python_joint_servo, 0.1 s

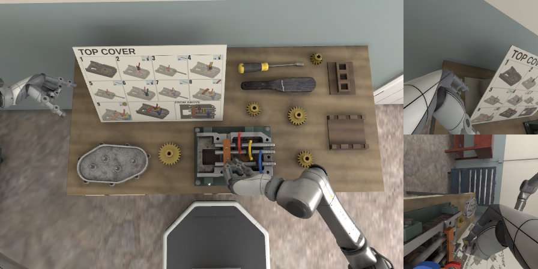R joints -3 28 -24 130 -126 59 85, 398 -31 129, 73 28 -62, -37 93 -2, 0, tips 17 41 135, 17 63 136, 7 47 74, -11 45 66. L joints 38 76 -49 74 132 -60 18, 599 462 159, -28 -82 -50, -87 0 49, 73, tips 9 9 133, 17 -111 135, 7 -47 80, -11 -44 71. Torso joints 817. Base. Camera 318 53 1051, 18 1 -98, -1 -100 -1
right.servo_j([-0.048, 0.484, -0.413, 2.263, -2.197, 1.031, 1.476])
right.gripper.move(0.000)
right.move_thumb(0.017, 0.041, 0.135)
right.move_index(0.017, 0.063, 0.136)
right.move_middle(0.007, 0.047, 0.074)
right.move_ring(-0.011, 0.045, 0.066)
left.servo_j([0.671, 1.318, -0.847, 1.290, 2.300, -1.043, 0.318])
left.gripper.move(0.073)
left.move_thumb(0.009, 0.009, 0.133)
left.move_index(0.017, -0.111, 0.135)
left.move_middle(0.007, -0.047, 0.080)
left.move_ring(-0.011, -0.044, 0.071)
torso.move(0.817)
base.move(0.000, 0.000, 0.000)

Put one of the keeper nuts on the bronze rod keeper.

right.servo_j([-0.041, 0.441, -0.432, 2.193, -2.243, 0.996, 1.461])
right.move_thumb(0.018, 0.049, 0.133)
right.move_index(0.019, 0.055, 0.135)
left.servo_j([0.670, 1.320, -0.846, 1.295, 2.301, -1.040, 0.319])
left.move_thumb(0.009, 0.009, 0.134)
left.move_middle(0.007, -0.047, 0.079)
base.move(0.000, 0.000, 0.001)
